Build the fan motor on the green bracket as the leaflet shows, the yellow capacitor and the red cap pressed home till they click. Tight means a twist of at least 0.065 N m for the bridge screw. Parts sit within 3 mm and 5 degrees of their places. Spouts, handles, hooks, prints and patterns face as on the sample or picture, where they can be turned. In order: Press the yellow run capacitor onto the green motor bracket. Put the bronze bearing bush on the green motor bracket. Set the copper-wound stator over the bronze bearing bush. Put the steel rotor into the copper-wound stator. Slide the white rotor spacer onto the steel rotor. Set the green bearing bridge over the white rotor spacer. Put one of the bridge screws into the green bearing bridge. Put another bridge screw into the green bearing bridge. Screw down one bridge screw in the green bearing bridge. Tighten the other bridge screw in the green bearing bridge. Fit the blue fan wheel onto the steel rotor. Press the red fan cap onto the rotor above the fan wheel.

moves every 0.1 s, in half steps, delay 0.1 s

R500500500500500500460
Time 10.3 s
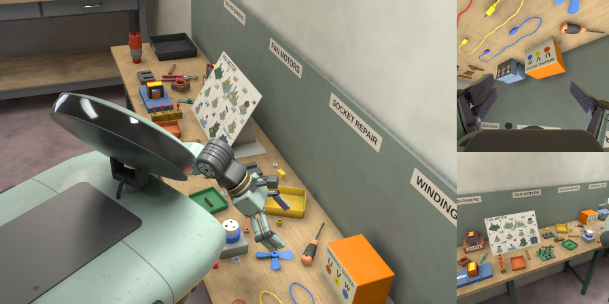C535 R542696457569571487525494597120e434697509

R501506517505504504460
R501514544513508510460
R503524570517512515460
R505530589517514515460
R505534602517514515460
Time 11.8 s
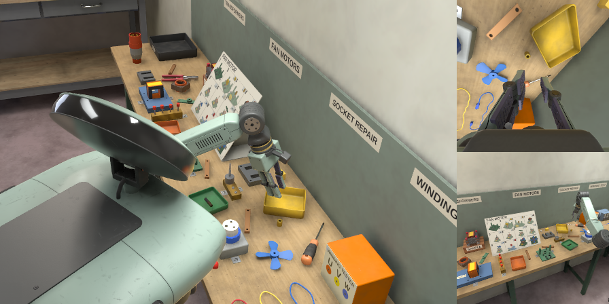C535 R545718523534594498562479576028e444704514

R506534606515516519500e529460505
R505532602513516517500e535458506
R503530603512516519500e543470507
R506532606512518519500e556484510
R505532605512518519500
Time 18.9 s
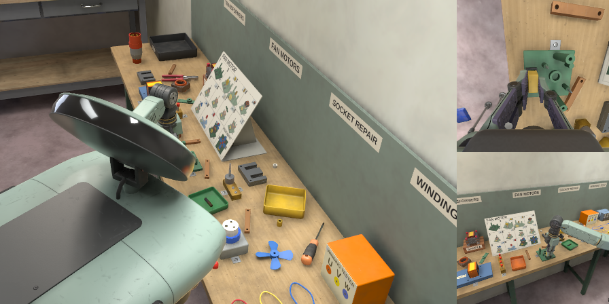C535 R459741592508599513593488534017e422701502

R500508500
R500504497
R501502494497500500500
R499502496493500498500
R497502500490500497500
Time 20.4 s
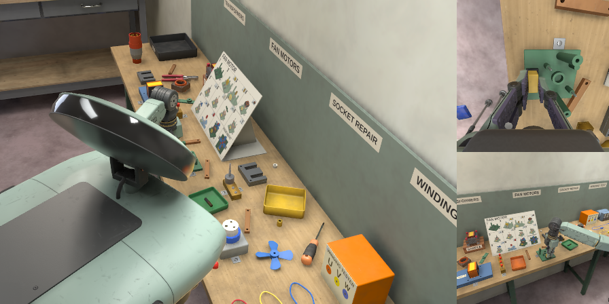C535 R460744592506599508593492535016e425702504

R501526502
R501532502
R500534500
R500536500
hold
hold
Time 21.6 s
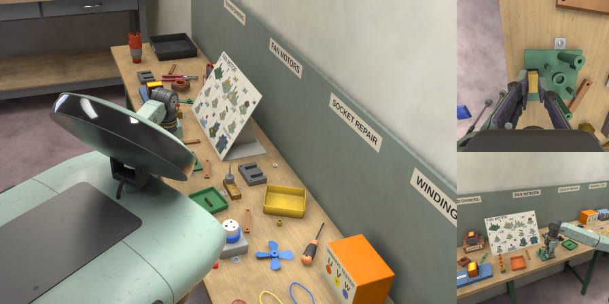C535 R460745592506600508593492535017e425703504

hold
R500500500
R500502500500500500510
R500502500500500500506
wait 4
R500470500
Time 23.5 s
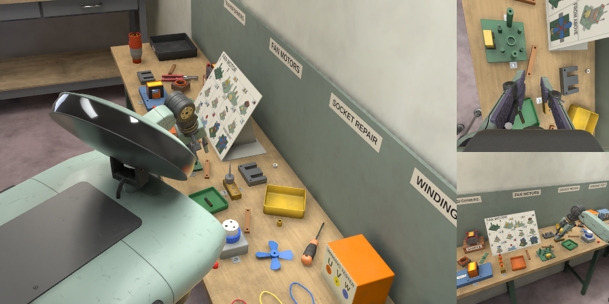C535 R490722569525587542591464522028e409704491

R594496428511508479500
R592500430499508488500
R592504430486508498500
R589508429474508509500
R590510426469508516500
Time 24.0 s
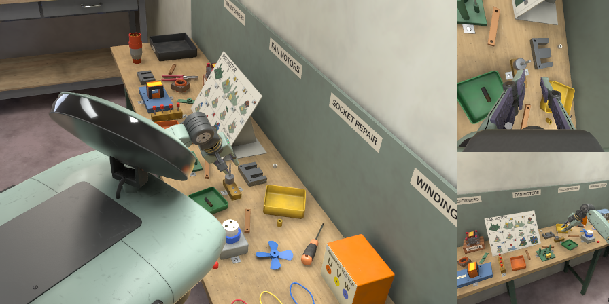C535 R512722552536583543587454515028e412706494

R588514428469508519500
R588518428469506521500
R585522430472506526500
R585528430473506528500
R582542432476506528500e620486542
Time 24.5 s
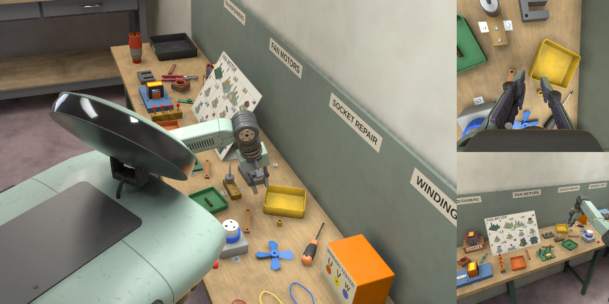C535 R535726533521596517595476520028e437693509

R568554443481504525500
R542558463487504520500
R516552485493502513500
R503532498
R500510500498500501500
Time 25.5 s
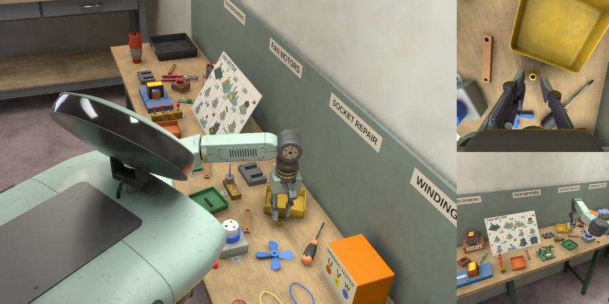C535 R550742520500600500598500518028e460694517

R500522500
R500520500
R500518500
hold
hold
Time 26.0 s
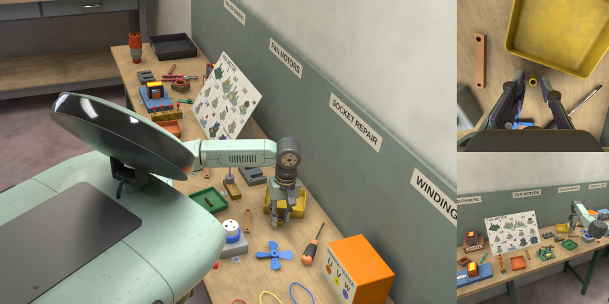C535 R550747520500600500598500518028e460696517

hold
R500500500500500500472
hold
hold
hold
hold
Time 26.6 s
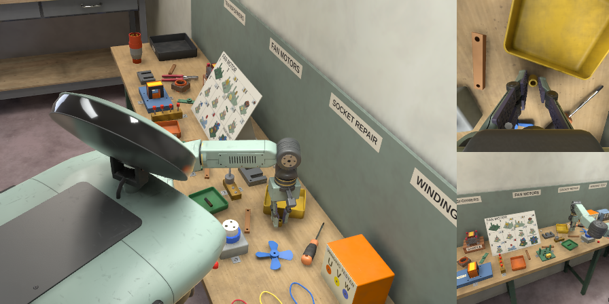C535 R550748520500600500598500518015e460696517

hold
hold
hold
hold
hold
R500472500
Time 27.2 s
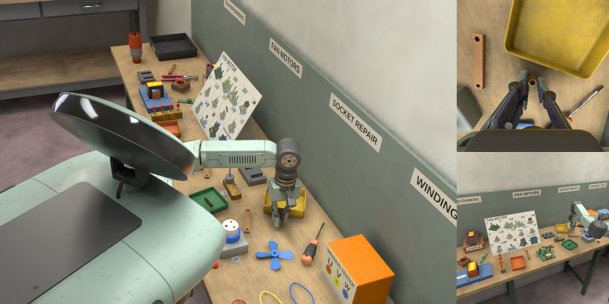C535 R550748520500600500598500518014e460696517

R501440502
R499414508502496493500
R493406520507492487500
R479418549511486482500
R467442575513480477500
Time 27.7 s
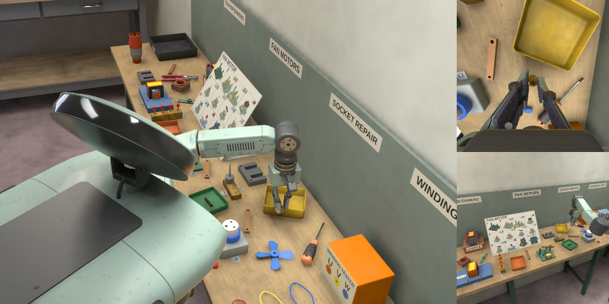C535 R549732522505600503598495521014e458689515

R458460593515478473500
R453472596517478472500
R450480593519478473500
R446484594519476473500
R440488593521478474500
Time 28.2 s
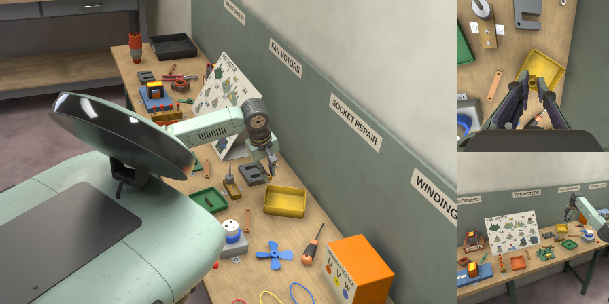C535 R539721545525595519588469537014e440691510

R436492591520478477500
R433496587517478479500
R429498585512478486500e457530477
R425502580500478497500e483514491
R423504574486478508500
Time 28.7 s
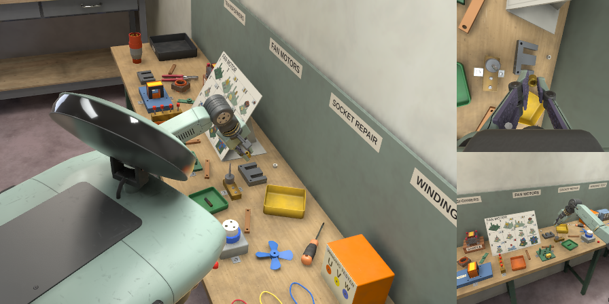C535 R521719569537584539571447547014e425700503

R417508569479478516500
R413512564476478518500
R409518559473476518500
R407522553472476519500
R404528546473478518500
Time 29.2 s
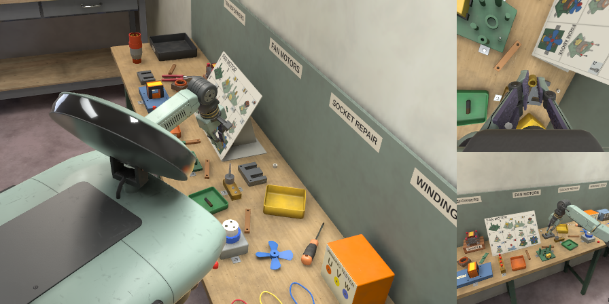C535 R499722587520594528564466569014e430694506

R405534537472478516500
R409548526472478516500
R425560517475478514500
R455560507483484511500
R483552501488492507500
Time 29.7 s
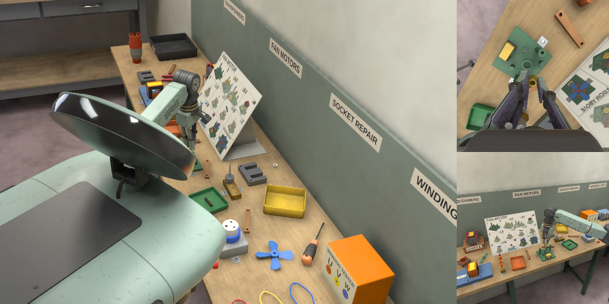C535 R475733596503600506551493586014e441693511

R499532498
hold
R500500500
hold
hold
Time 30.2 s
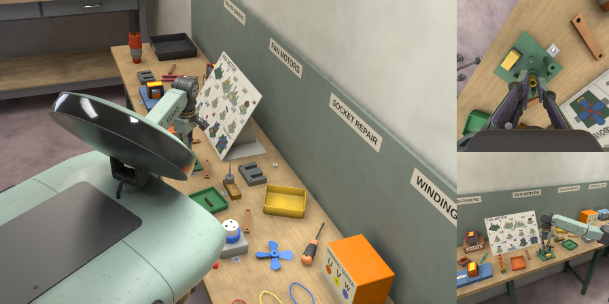C535 R472740597500600500548500588014e443696512

R500506500
R500512500
R500514500
R500512500
R500512500
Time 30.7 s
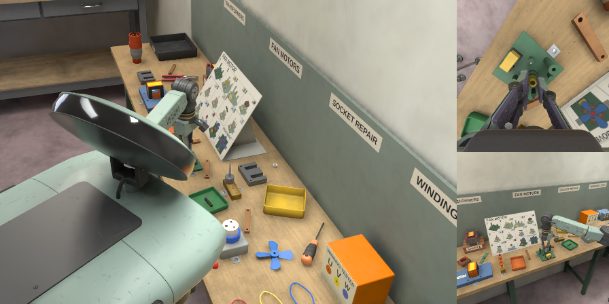C535 R472742597500600500548500588014e443697512

R500512500
R500512500
R500516500
hold
hold
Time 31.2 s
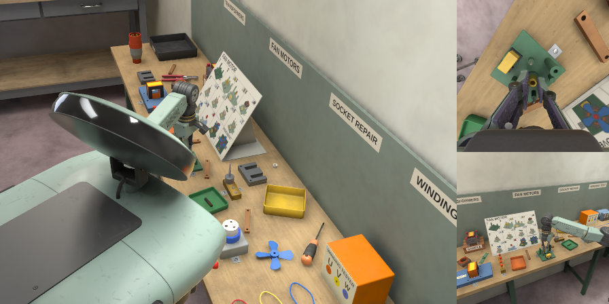C535 R472744597500600501548499588014e442698512

R498512501
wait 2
R500520500
R500526500
R498532501
R498534501
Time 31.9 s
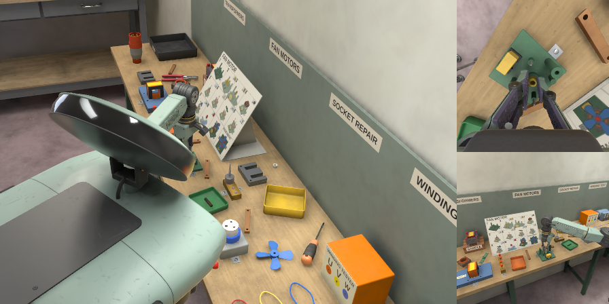C535 R472745596500600501548499588014e442699512

hold
hold
R500518500
R500502500498500501510
R500500500498500501509
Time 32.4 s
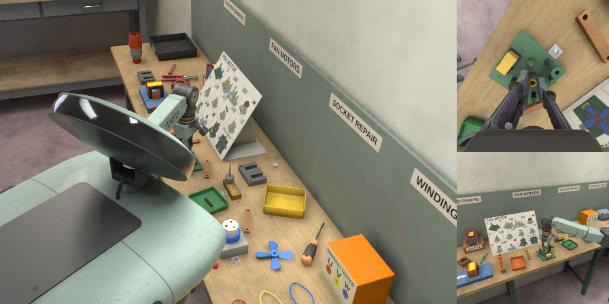C535 R472745597500600501548499588014e442699512

R500498500
hold
hold
hold
R498480504503494498500
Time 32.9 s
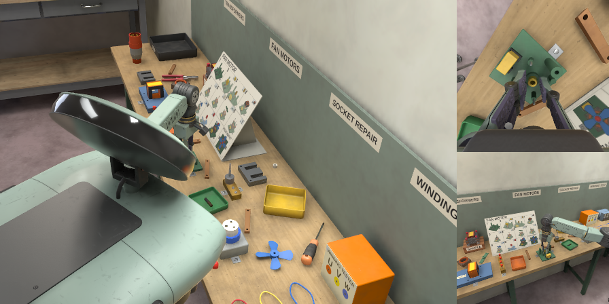C535 R472745597500600501548500588024e442698512

R496462508508486497540
R489456516512476496540
R484462525516470495540
R480466530518468494540
R477466533517468492540
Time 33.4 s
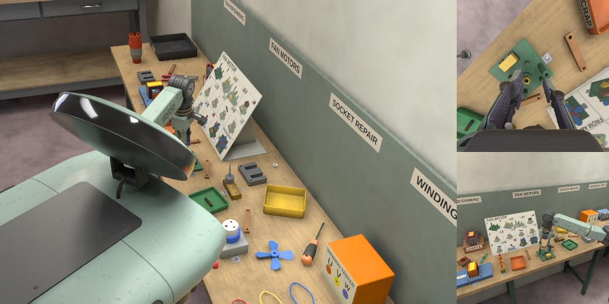C535 R471737600503599510531490594038e440695511

R464454538518466491539
R468460534519468488500
R474470532519468488500
R473468528517468489500
R467464525516468488500
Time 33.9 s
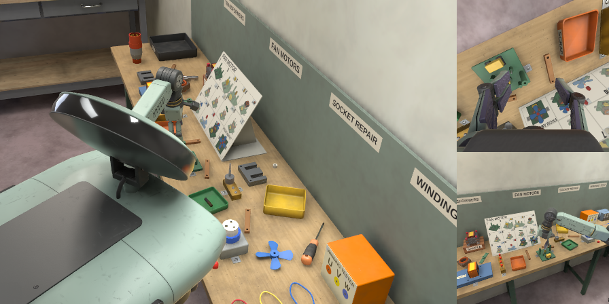C535 R463727609507596527500473596080e436692509

R465464524516470485500
R465466520516470485500e472506486
R464464515518470484500e466506485
R462464509517470482500e461502479
R461464502515472481500
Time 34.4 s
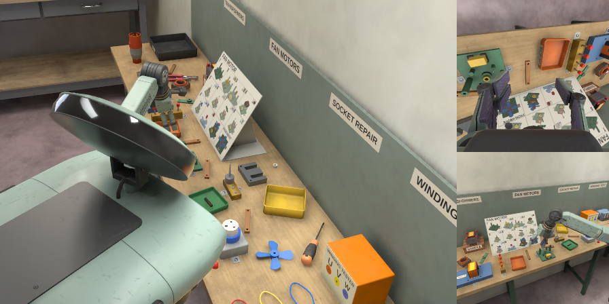C535 R454717614510590543469462587080e430691505

R462466494515472481500
R463470488514472479500
R463472481513472477500
R465476474513474477500
R469480469515474476500
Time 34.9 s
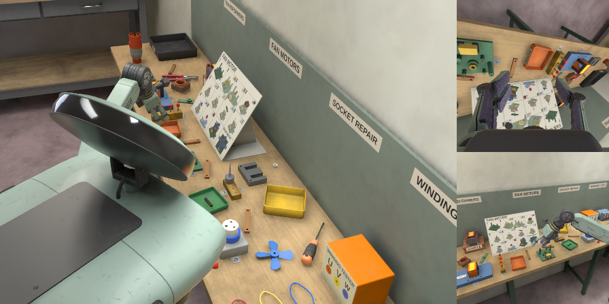C535 R444709611513581557441460570080e417693496

R473488465515476476500
R479498466512478476500
R484504472512476473500
R492508483512478473500
R496512491512480476500
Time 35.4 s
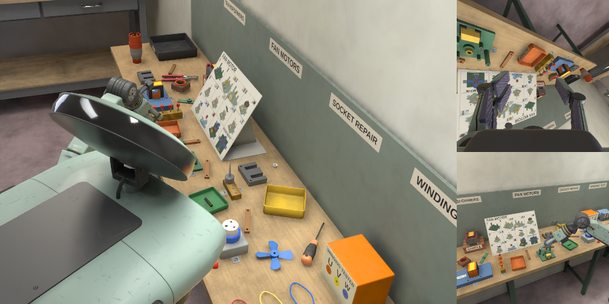C535 R438707603516569570418469549080e403700483

R500508497508488484500
hold
hold
hold
hold
B500502499
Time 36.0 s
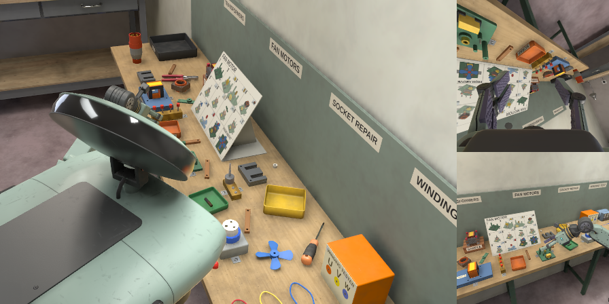C535 R438708603517565574412475541080e400706479

B501505498
B501508496
R498502501 B501511495
B501513494
B502516493
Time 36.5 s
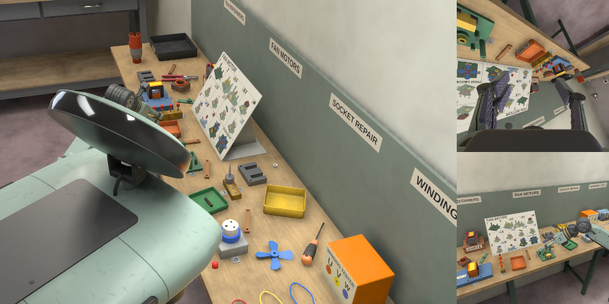C535 R438708605518565574413475542080e399706482

B502518492
B502520491
B502523490
B503525489
B504527488
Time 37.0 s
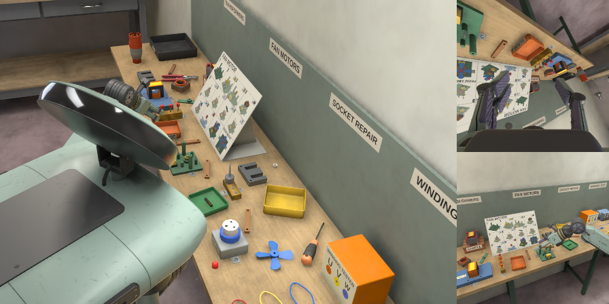C535 R437708613520565574414475545080e395706490

B504530487
B503531486
B504534485
B504535485
B504536484
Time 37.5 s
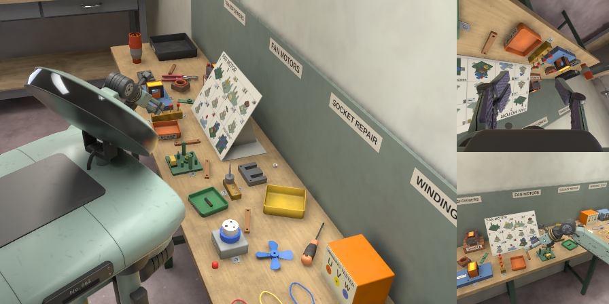C535 R437708625524565572417475550080e389706504

B505539482
B505540482
B505542482
B505542481
B506544480
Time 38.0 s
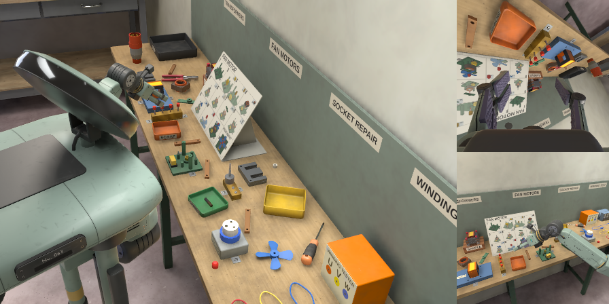C535 R439708640528565571420475555080e382706522

B506545480
B505545481
B505545480
B506545479
B506547479
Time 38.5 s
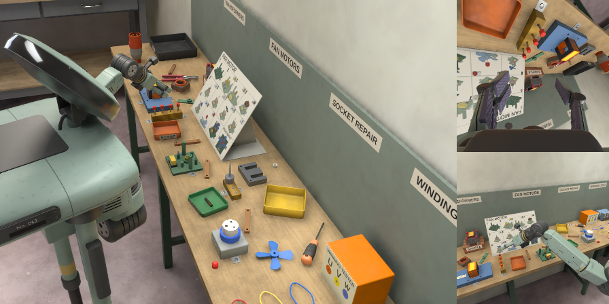C535 R441708657534565568425475561080e376706544

B506547480
B506547479
B506546479
B506546479
B505545480
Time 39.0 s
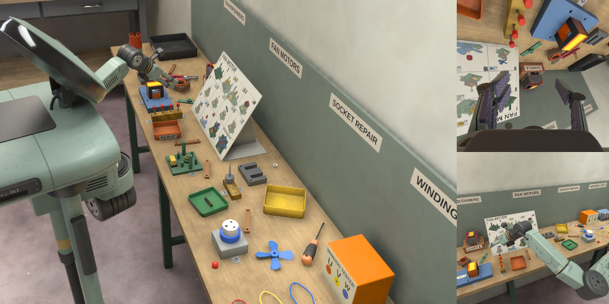C535 R446708675539565566430475566080e372706567

B505545480
B505545480
B505543481
B505542481
B506542481
